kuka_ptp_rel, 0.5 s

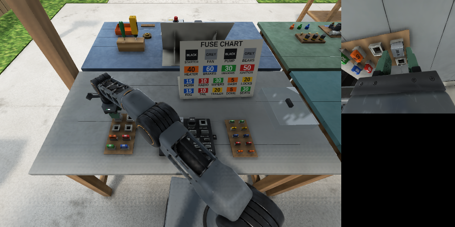R joints -53 69 39 0 71 -45, 446 506 64, 1 0 -100, 99 13 1, 38. Torso joints 534. Base. Head 8 54. Camera 13 177 702, 58 8 -81, 14 -99 0

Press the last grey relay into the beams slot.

PTP_REL {A1 -0.08, A2 1.19, A3 -0.95, A4 0.00, A5 -0.22, A6 0.08}
